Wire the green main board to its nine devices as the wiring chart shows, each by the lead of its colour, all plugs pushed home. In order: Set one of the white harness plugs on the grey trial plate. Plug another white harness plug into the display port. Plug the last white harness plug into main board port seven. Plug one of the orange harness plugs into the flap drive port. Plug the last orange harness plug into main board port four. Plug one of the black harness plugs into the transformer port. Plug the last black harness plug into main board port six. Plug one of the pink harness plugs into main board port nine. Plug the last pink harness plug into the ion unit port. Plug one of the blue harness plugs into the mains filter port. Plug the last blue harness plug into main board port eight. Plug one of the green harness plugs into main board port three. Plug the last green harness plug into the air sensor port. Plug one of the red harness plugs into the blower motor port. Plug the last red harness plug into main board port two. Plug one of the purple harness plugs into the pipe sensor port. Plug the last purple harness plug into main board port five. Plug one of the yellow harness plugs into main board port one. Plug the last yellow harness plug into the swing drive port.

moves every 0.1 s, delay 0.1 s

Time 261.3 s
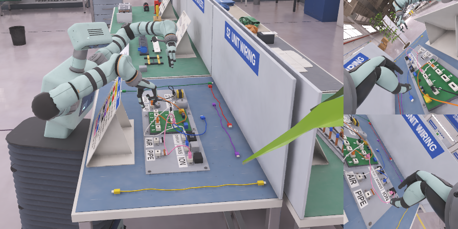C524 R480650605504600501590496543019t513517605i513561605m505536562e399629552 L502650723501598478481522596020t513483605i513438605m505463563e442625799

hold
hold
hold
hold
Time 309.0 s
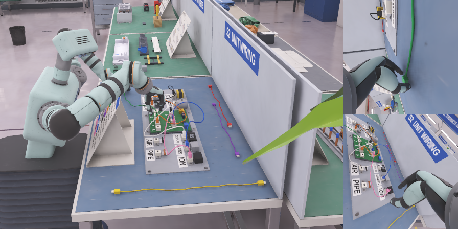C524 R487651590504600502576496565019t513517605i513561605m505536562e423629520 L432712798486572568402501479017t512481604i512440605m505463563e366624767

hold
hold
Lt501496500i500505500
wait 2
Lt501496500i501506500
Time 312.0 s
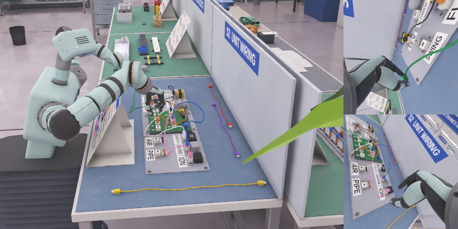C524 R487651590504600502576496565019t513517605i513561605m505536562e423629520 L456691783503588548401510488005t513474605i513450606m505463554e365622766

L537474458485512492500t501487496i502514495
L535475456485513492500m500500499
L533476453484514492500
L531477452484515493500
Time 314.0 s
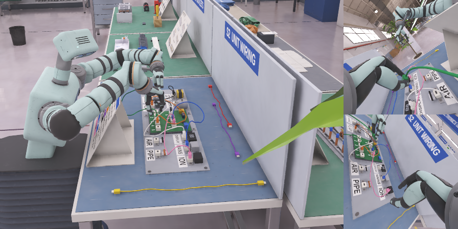C524 R487651590504600502576496565019t513517605i513561605m505536562e423629520 L486664662500590457473542587005t512473604i513450606m505462553e437650758

L478547466521511497500
L482553474521506497500
L487557482519502497500
L492551490514501498500
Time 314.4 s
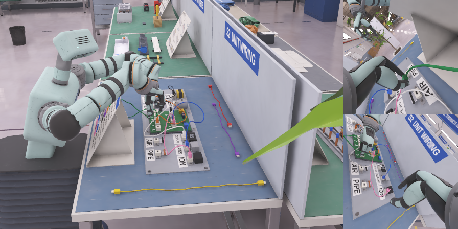C524 R487651590504600502576496565019t513517605i513561605m505536562e423629520 L476686647497599486491514599005t513473605i513450606m505462553e450650743

L497538496507500499500
L499524499503499499500e504508494
L499510501
L499502501t501489497i501511497
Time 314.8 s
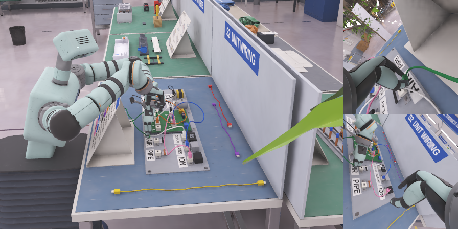C524 R487651590504600502576496565019t513517605i513561605m505536562e423630520 L475704644499600500491500600005t513473605i513450606m505462553e454654737

Lt501492498i501507498
Lt501493498i501506498m500500501
Lm500501502
hold
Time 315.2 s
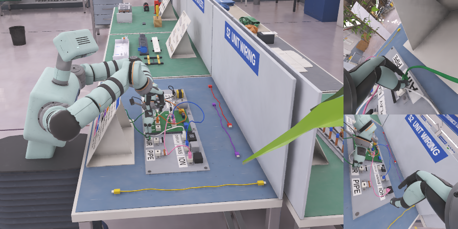C524 R487651590504600503576496565019t513517605i513561605m505536562e423630520 L475705644499600500491500600005t513473605i513449606m505462553e454654737

Lm500500502
hold
hold
hold
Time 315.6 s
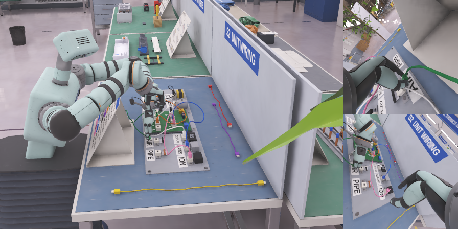C524 R487651590504600503576496565019t513517605i513561605m505536562e423630520 L475705644499600500491500600005t513473604i513449606m505463555e454654737

hold
L499498502
hold
hold
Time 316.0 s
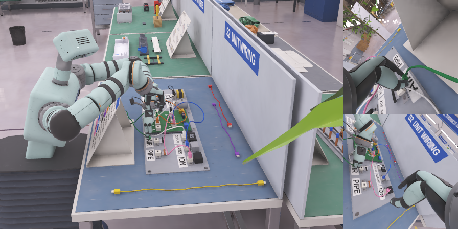C524 R487651590504600503576496565019t513517605i513561605m505536562e423630520 L475705644499600500491500600005t514473604i513449606m505462555e454654737

hold
hold
L500500500500500499500
L501501500
L504500501
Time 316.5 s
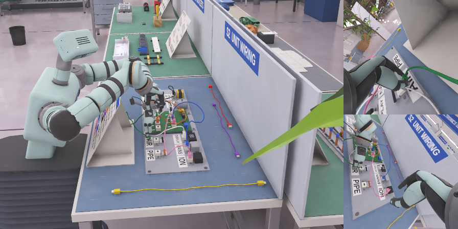C524 R487651590504600503576496565019t513517605i513561605m505536562e423630520 L475705644499600500491500600005t514473604i513449606m505462555e454654737

L507499502
L507497502t500494499i501509498
L507495501
L508495501500500499500
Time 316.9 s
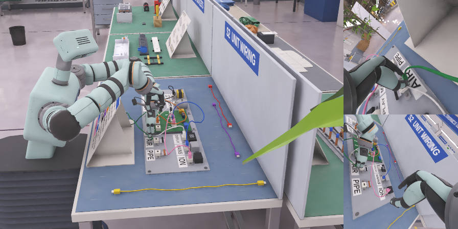C524 R487651590504600503576496565019t513517605i513561605m505536562e423630520 L478705645500600500491500600005t514473605i513449606m505462555e454655737

L507496501
L505497501
L503498501
hold
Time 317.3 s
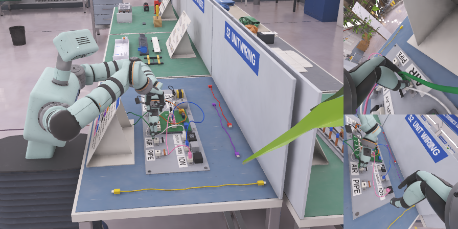C524 R487651590504600503576496565019t513517605i513561605m505536562e423630520 L481704645500600500491500600006t513475605i513450606m505462555e454655736

L500498501
L500496501
L499494501
L499493501
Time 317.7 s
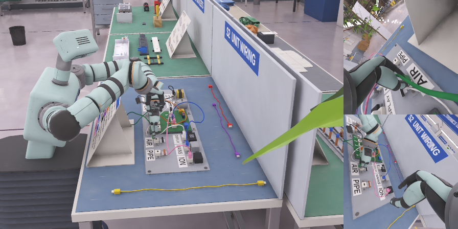C524 R487651590504600503576496565019t513517605i513561605m505536562e423630520 L482703645500600500491500600006t514475605i513450606m505462555e454654736

L500494501
L503496501
L505497501
L504498501
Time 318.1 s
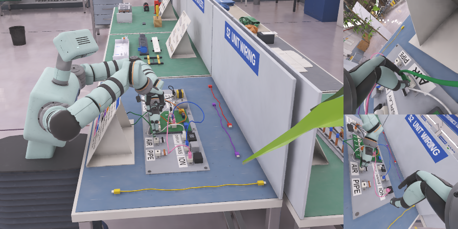C524 R487651590504600503576496565019t513517605i513561605m505536562e423630520 L483702645500600500491500600006t513475605i513450606m505462555e454654736

L502499501
hold
hold
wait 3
L499499500500500504500
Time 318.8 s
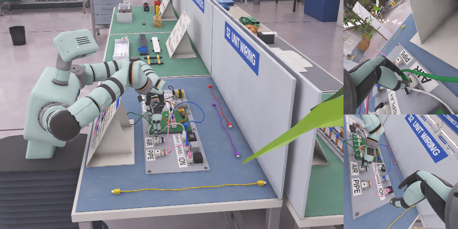C524 R487651590504600503576496565019t513517605i513561605m505536562e423630520 L484702645500600500491500600006t513475605i513450606m505462555e455654735

L499499499499500508500
L500500500
L500502501500500502500
L499502501
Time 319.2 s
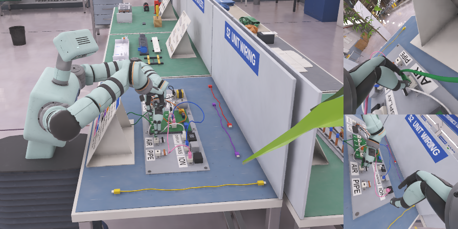C524 R487651590504600503576496565019t513517605i513561605m505536562e423630520 L484702645493600499491500600006t513475605i513450606m505462555e455655734

L498501500
L498501501
L499500501t500491497i501509497
Lt500490497i501510497
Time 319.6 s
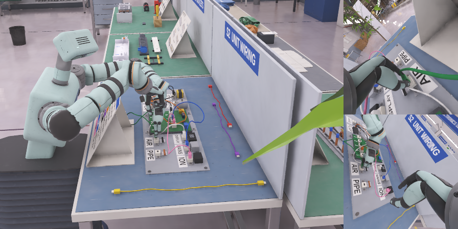C524 R487651590504600503576496565019t513517605i513561605m505536562e423630520 L484703645493600499491500600006t513475605i513451606m505462555e455656734

Lt501489497i502511496m500500499
L499500501t501485496i503515495
L499503501t503475491i505524489
L499505501500501500500t504465482i507534479
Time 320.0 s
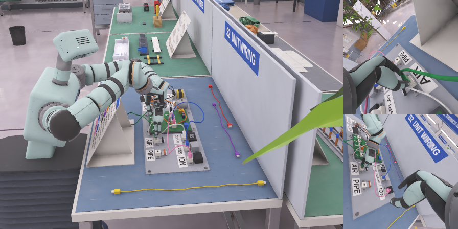C524 R487651590504600503576496565019t513517605i513561605m505536562e423630520 L484703645493600499491500600005t513474605i514451606m505462555e455656734

L499505502500505500500t505464481i507535478m500500499
L499506503500508500500
L499507502500502500500m500500498
L498506501500493500500t504465481
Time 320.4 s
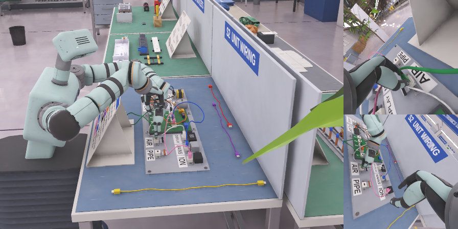C524 R487651590504600503576496565019t513517605i513561605m505536562e423630520 L484704645493600500497500600003t513472604i513451606m505462554e456657733

L498505501500489500500
L500505501500490500500
L501503501500498500500
L501503501501506500500
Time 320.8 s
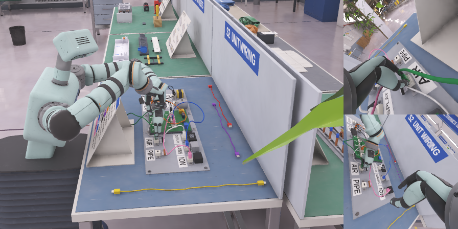C524 R487651590504600502576496565019t513517605i513561605m505536562e423630520 L484705645493600499486500599003t513473604i513451606m505462553e455656734

L500504502500508500500
L498505502500506500500
L498505501500501500500
L498506501500498500500
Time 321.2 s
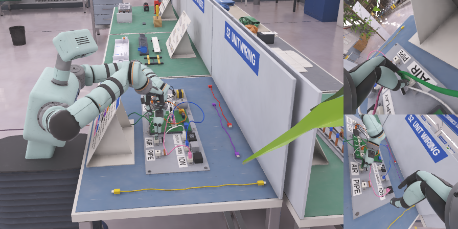C524 R487651590504600503576496565019t513517605i513561605m505536562e423630520 L484705645493600499494500600003t513472604i513451606m505462553e455658733

L498506501501498500500
L499506501501499500500
hold
hold
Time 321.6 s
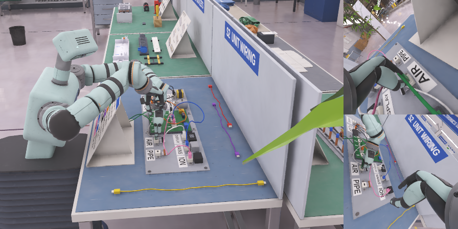C524 R487651590504600502576496565019t513517605i513561605m505536562e423630520 L484705645493600499491500600003t513473604i513451606m505462553e455658734

L499500501t505465482
Lt503471487i506529484m500500502
Lt501490496i502509495m500502503
L499498501t500507500i500491499m500501505
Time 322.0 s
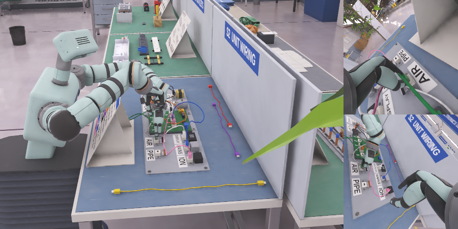C524 R487651590504600502576496565019t513517605i513561605m505536562e423630520 L484705645493600499491500600003t513473605i513451606m505462553e455657734

L500487501t500511500i500487499m500501508
L502473502t500511500i499486500
L504459505498499499500i499492500
L506449509496497497500t500502500i500498500m500499502
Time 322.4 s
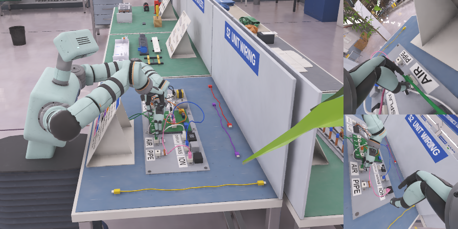C524 R488651590504600502576496565019t513517605i513561605m505536562e423630520 L485702645493600500491500600014t513479604i513442605m506464559e455654734

L507449517495495496500i500501500
L507452525494493494500t500499500
L507459534495490493500
L507466541498488493500e476482529
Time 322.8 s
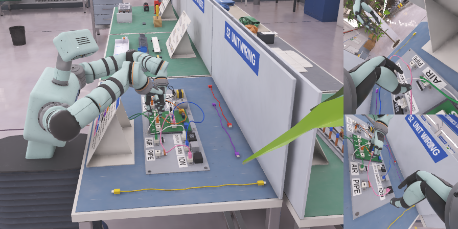C524 R487651590504600503576496565019t513517605i513561605m505536562e423630520 L489678652500600492484508598020t513483604i513438605m506463563e450645741

L507473546504491491500e476482525
L506481547508495490500e477487522
L505492538507500491500
L504500527505503492500
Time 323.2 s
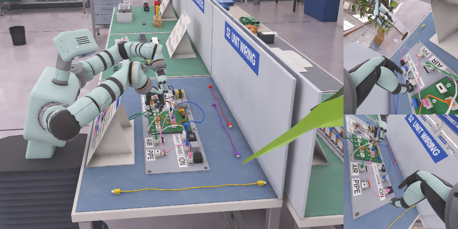C524 R487651590504600503576496565019t513517605i513561605m505536562e423630520 L492667671514599496472508596020t513483604i513438605m506463563e439638753

L502502515503503495500
L500501505
hold
hold
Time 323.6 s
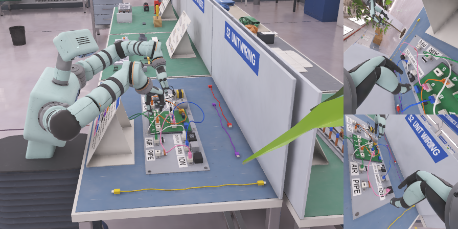C524 R487651590504600502576496565019t513517605i513561605m505536562e423630520 L494667679522598500476505597020t513483604i513438605m506463563e436639757

B500501499
B501508494
B504521483
B507534471
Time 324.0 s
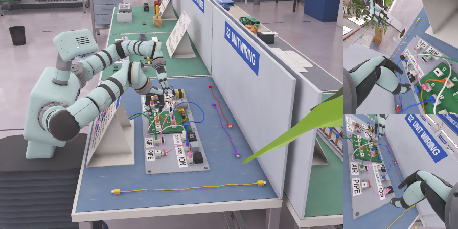C524 R487651589504600503577495564019t513517605i513561605m505536562e422630521 L494667678522598501477505597020t513483604i513438605m506463563e437639758

B509545462
B511553456
B512557452
B512555453
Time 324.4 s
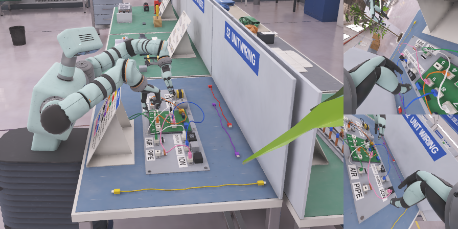C524 R483651596504600502583496556019t513517605i513561605m505536562e411630534 L500667683522598498487505599020t513483604i513438605m506463563e451639768

B510550458
B508541466
B506529476
B503515488
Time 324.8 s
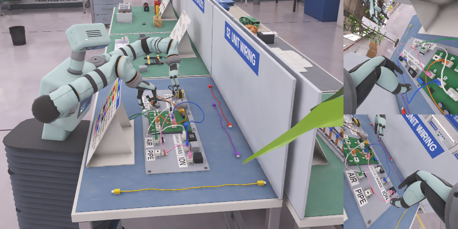C524 R480651603504600501589496545019t513517605i513561605m505536562e400630550 L507667687521598495499505600020t513483604i513438605m506463563e470639777

hold
hold
hold
hold
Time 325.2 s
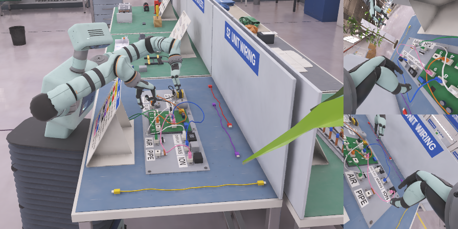C524 R479651603504600502590496542019t513517605i513561605m505536562e398630553 L508667687521598495502505600020t513483604i513438605m506463563e473639779

hold
hold
hold
hold
